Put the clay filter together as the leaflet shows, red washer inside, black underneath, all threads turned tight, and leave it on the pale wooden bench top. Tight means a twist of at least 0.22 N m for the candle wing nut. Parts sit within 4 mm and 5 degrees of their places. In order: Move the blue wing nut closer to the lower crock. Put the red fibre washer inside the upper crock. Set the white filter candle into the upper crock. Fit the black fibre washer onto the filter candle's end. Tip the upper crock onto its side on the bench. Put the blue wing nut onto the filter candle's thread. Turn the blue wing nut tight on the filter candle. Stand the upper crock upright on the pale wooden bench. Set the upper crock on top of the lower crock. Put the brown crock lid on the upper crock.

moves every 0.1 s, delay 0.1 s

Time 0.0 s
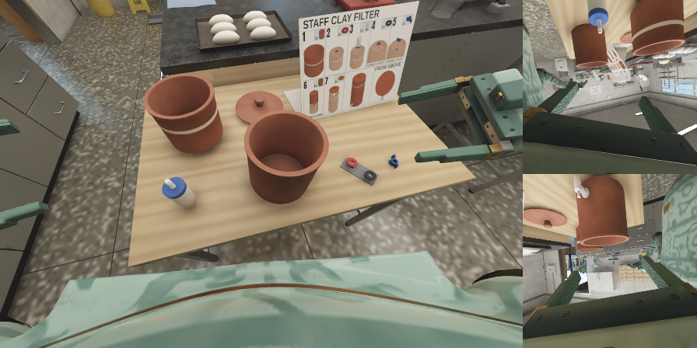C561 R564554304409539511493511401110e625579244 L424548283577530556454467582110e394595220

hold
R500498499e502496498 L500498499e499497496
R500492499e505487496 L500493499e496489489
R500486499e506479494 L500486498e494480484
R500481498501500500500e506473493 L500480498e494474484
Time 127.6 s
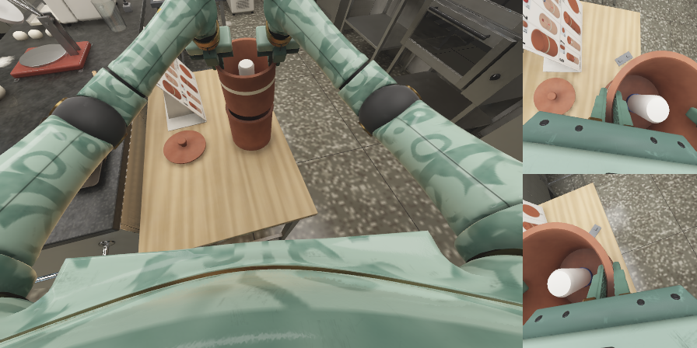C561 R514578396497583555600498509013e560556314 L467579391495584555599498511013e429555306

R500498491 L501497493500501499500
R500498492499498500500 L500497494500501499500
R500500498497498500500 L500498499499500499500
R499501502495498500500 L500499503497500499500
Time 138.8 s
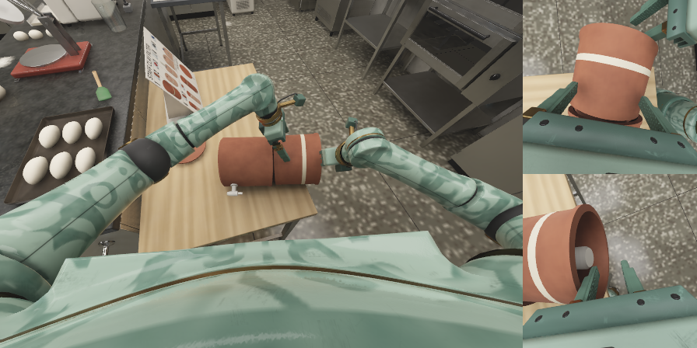C561 R560626335498589545599497510040e619579267 L522616343542591498496500400110e443573299

R504500500
R504499501
R504499501
R504499500
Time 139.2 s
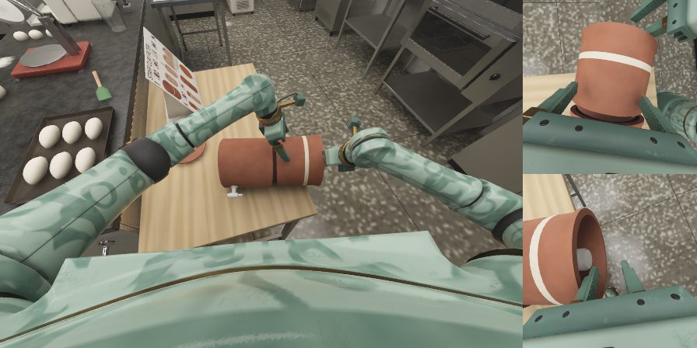C561 R563626335498589545599497510040e620578266 L522616343542591499496500400110e443573299

R505499499
R505499500
R504499500
R503499500
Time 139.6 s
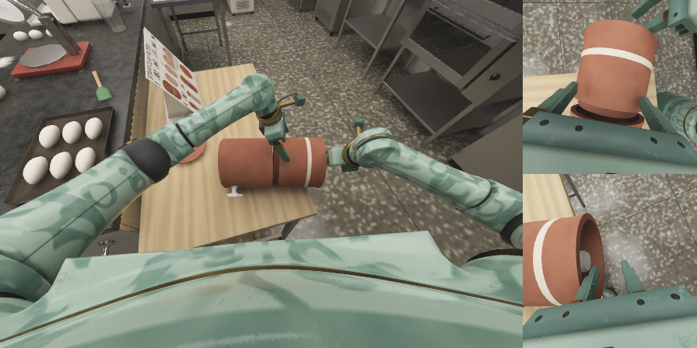C561 R565626335498589545599497510040e622576265 L522616343542591499496500400110e443573299

R503499500
R504499499
R504499499
R506500499
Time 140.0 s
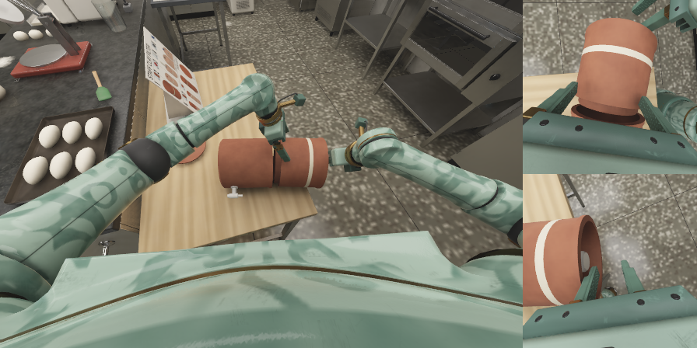C561 R567626335498589545599497510040e623575264 L522616343542591499496500400110e443573299

R508500500
R513500499
R516500499
R511499499
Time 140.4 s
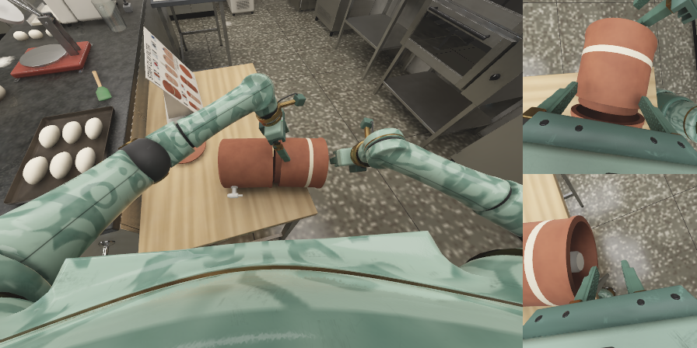C561 R571626334498589545599497510040e625572263 L522616343542591499496500400110e443573299

hold
hold
hold
hold
R499501504501500508500
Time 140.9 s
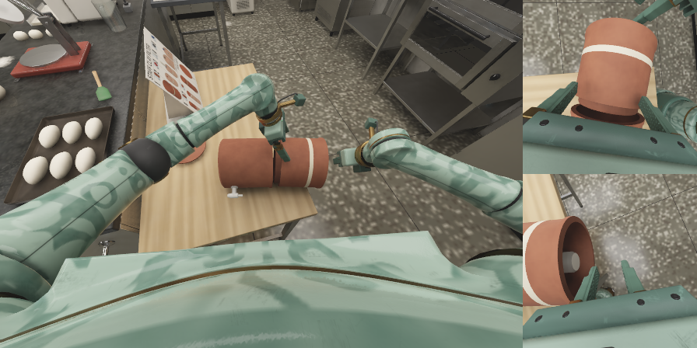C561 R573625334498589545599497510040e627570261 L522616343542591499496500400110e443573299

R498501509502500515503
R499500511502501517500
R499500510501500518500
R498499508501500518500
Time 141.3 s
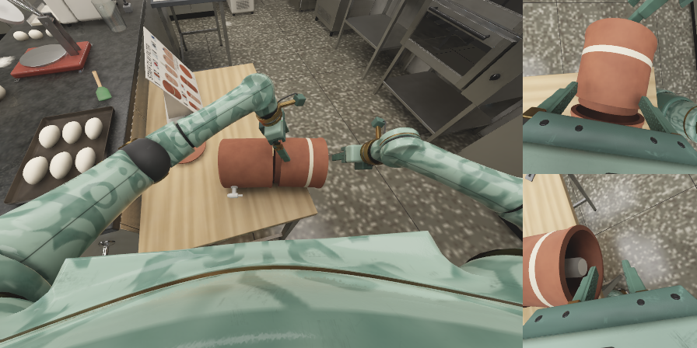C561 R572626338480586547598518509043e629567259 L522616343542591499496500400110e443573299

R498498507501500518500
R498498506500499518500
R497498505500499518503
R497498504499500518500
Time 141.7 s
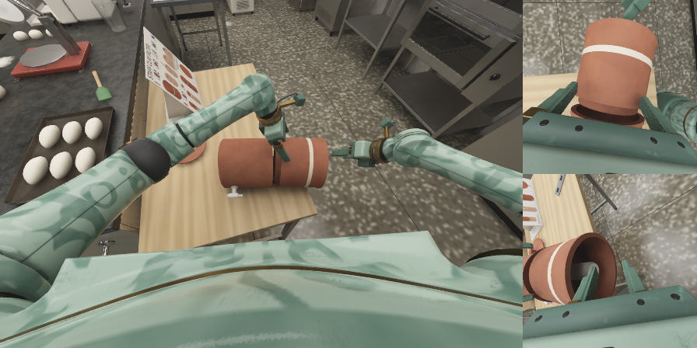C561 R571625342457577547589544510043e631564257 L522616343542591499496500400110e443573299

R498498503499499518500
R498497502499499517500
R498496501498499517500
R497495500497498518500
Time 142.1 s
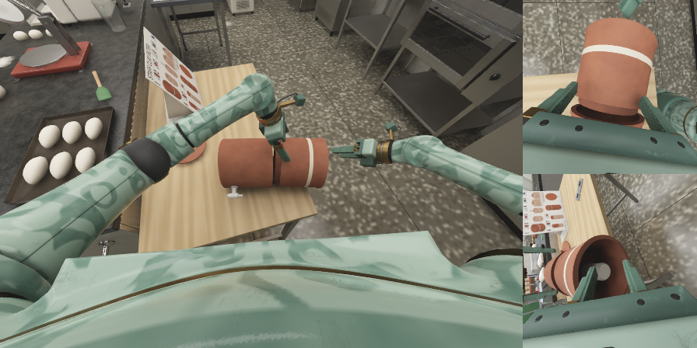C561 R570624343438564546575566510046e631564256 L522616343542591499496500400110e443573299

R496496499497498518500
R496495498497497517500
R497494497497497517500
R497494496497497517500
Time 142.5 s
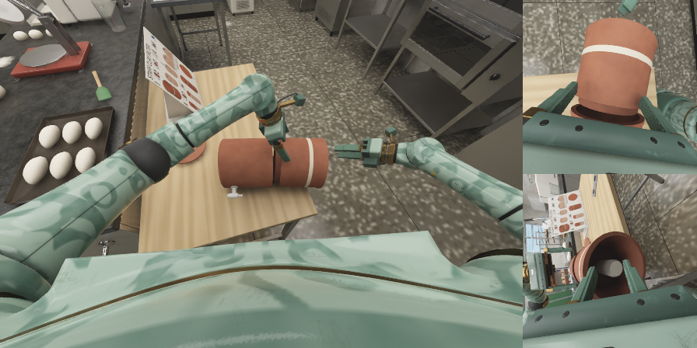C561 R569622343421546541554584509046e628572254 L522616343542591499496500400110e443573299

R497494494496496517500
R497494493496496517500e484522499
R497494493496496517500e482523499
R497494492496495516500e483520502
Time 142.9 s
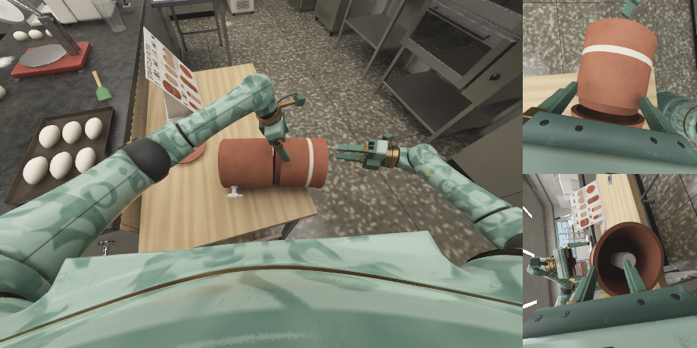C561 R568619340409523533527596506046e621583253 L522616343542591499496500400110e443573299

R496492492496494516500e484517504
R496492490495494516500e478522503
R497493490495494515500e472525501
R498497493496496509500e480517501
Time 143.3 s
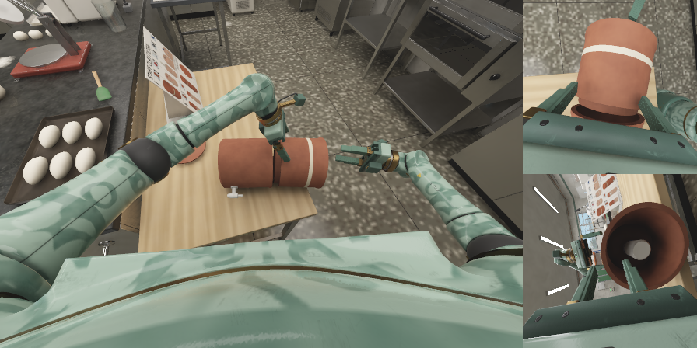C561 R567616336403505525505600501046e614589254 L522616343542591499496500400110e443573299

hold
hold
hold
hold
R487497503501499500500e490507502
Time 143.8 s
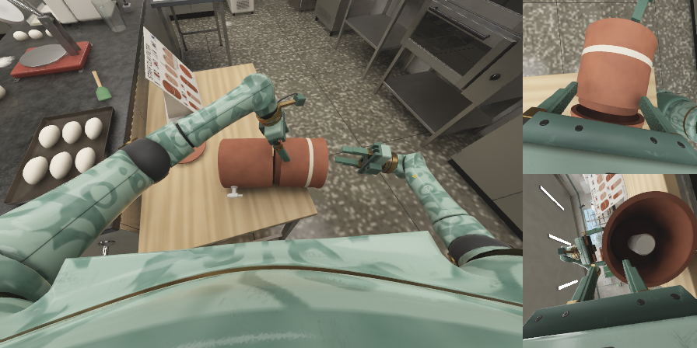C561 R567616335403500523500600499046e609594255 L522616343542591499496500400110e443573299

R474494507501498500500e479514504
R469495508e476515504
R470498507
R471500505
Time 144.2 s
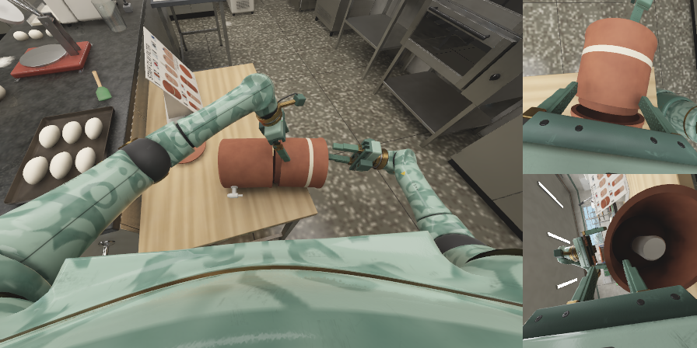C561 R558615338402500521500600500046e602598256 L522616343542591499496500400110e443573299

R471499505
R471499506
R473499505
R482499503
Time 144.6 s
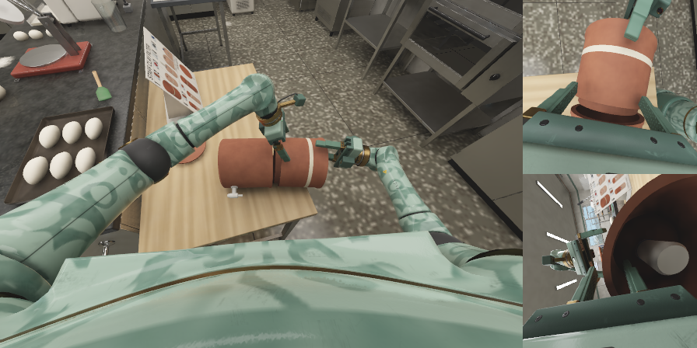C561 R545615341402500520500600500046e596602258 L522616343542591499496500400110e443573299

R493499501
R499500500
R500500500501500500500
R499500499501500500460
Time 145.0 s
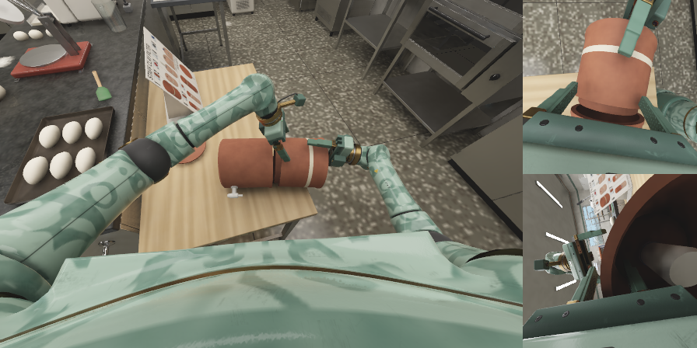C561 R540615342402500521500600500046e594602258 L522616343542591499496500400110e443573299

R499499499500500500460
R500499500500500500461
hold
hold
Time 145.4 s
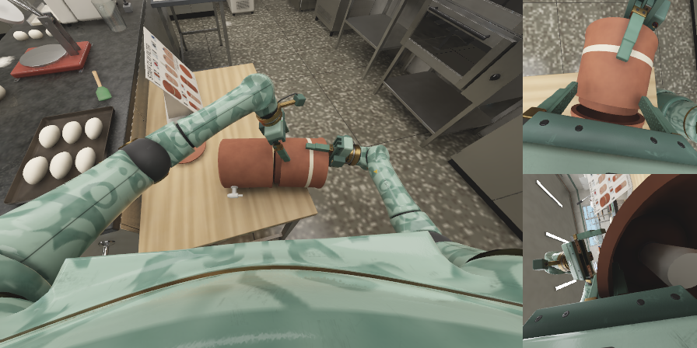C561 R540615342402500521500600501011e593603258 L522616343542591499496500400110e443573299

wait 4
R500498499
R500497499
hold
R501497499
hold
hold
L500476498
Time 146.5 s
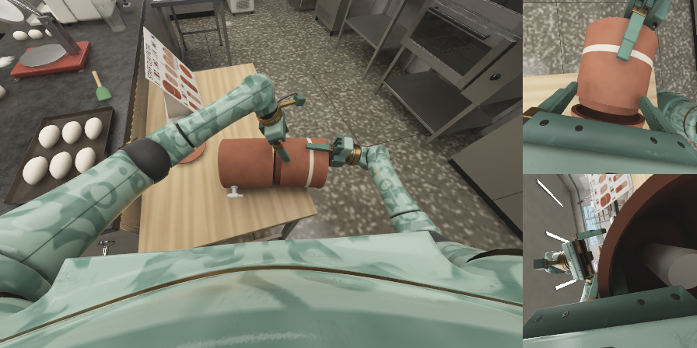C561 R540615341402500521500600501011e593603258 L522616343542591498496500400110e443573299

L496456498
L478463496
L459480493
L448491491
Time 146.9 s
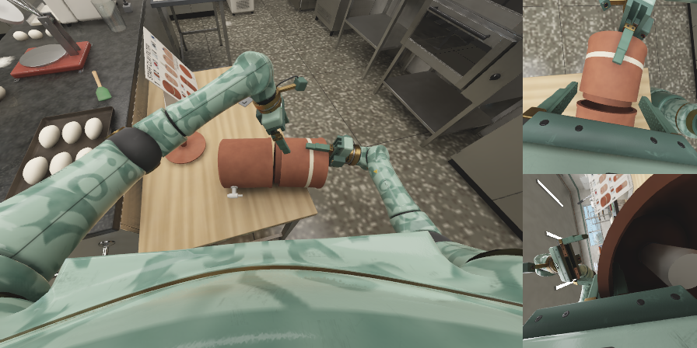C561 R540615341402499521500600501011e593603258 L518604343542591499496501400110e437568302

L445498490
L445501491502498502500
R501496499 L445502491506497504500e454505479
R502491500499501498500 L444504491510496505500
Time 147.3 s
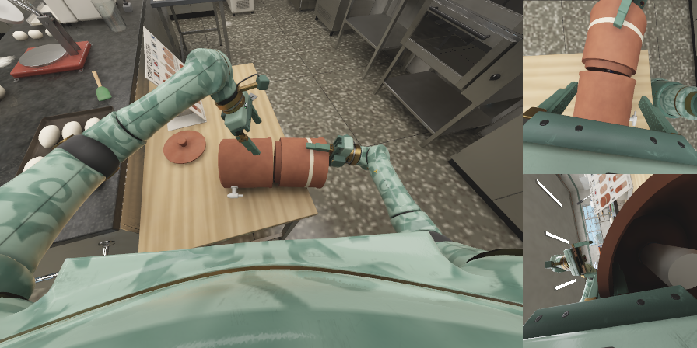C561 R540615341402500521500600501011e593603258 L496602339541591501498503400110e416569297

R503485500499502497500 L445504491512495506500
R505476501500503497500 L445504490513495507500
R504467503500504499500 L444504489512495508500
R503457505500504498500 L443505488511495509500
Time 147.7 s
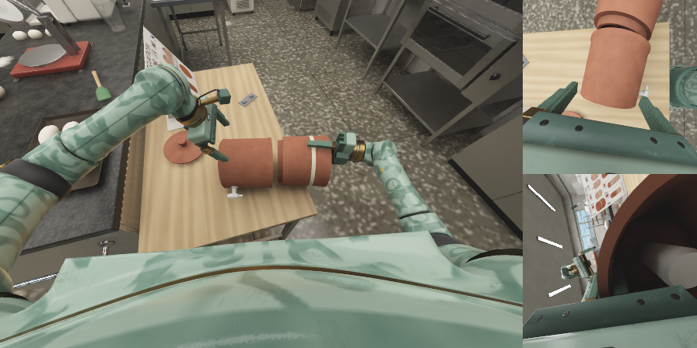C561 R541611342403509524509600498011e598601256 L471603336533592520503520402110e396570284

R503452507500505496500 L444506486510495510500
R502450509500505495500e516487508 L446506484509496512500
R500451510499505495500e514485514 L446506482507495514500
R498451512500505495500e515481519 L450506481504494516500
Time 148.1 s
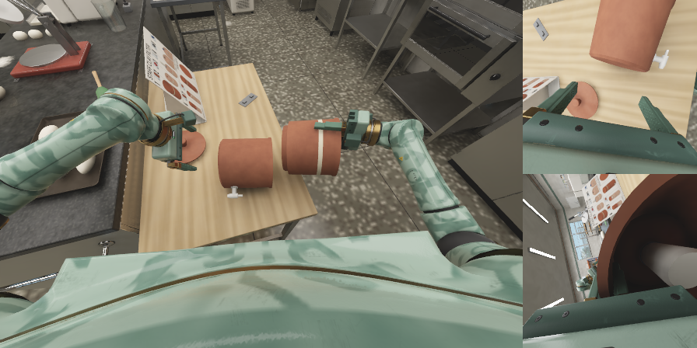C561 R542594345407521531520598494011e607595257 L447606331517591537506536407110e380567268

R495452513501505495500e514479522 L458505481502494516500
R493454513500505494500 L476503488501496511500
R491456513499505493500 L492501495
R489459513500505493500
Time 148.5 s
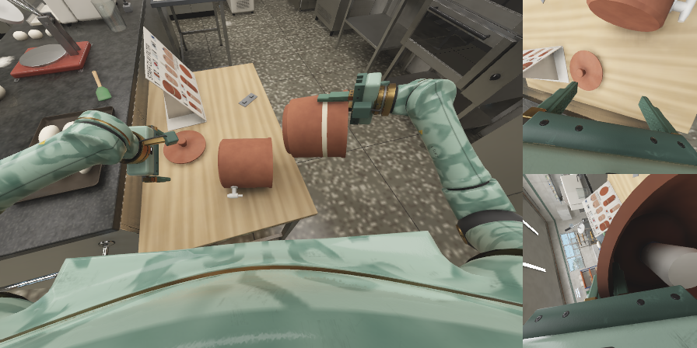C561 R540575351414533538531594489011e614584268 L430608324496591542505542409110e373562259

R486461513501506494500
R482465511500506494500
R480471509499504493500 L499499498
R479477507500504493500
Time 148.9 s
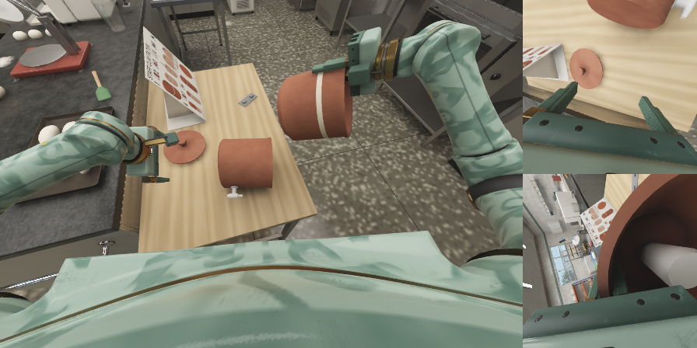C561 R534561357423545545542589482011e614573282 L430608324495591542505542409110e373562259

R479481507500504494500e481490525
R479486504500504494500e480493523
R480489502500503495500e484492518
R488492500500502497500e492494510
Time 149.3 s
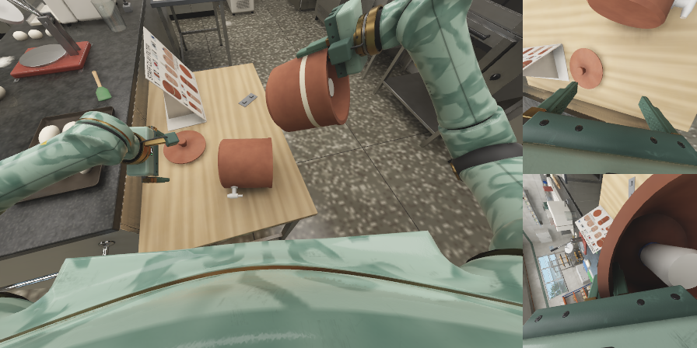C561 R525556361432555549551583477011e606567294 L430608324495591542505542409110e373562259

R497493498e498496504
Re502498500
hold
hold
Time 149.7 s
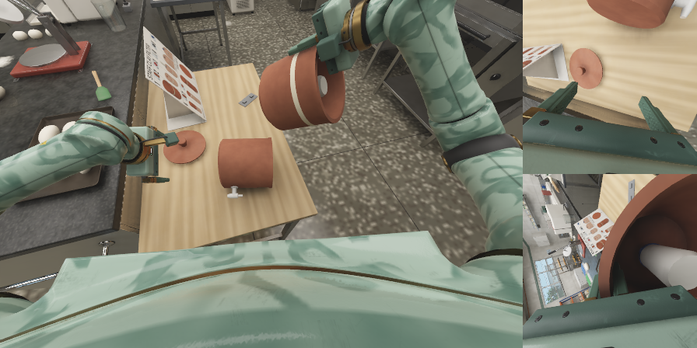C561 R521555362434556550552582476011e603566297 L430608324495591542505542409110e373562259

hold
L499499497
hold
hold
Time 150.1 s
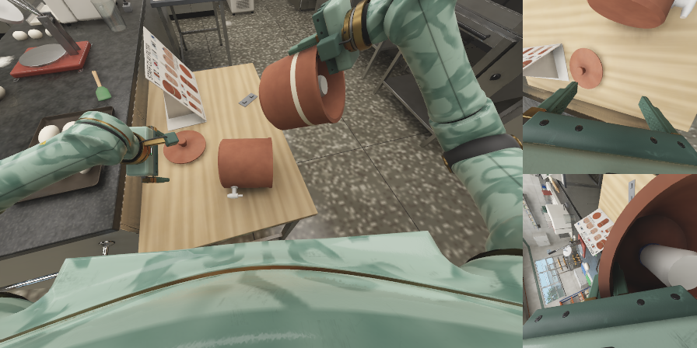C561 R522555362434556550552582476011e603566297 L430608324495591542505542409110e373562259

hold
B500500503
B500500512
B500500525
B500500539
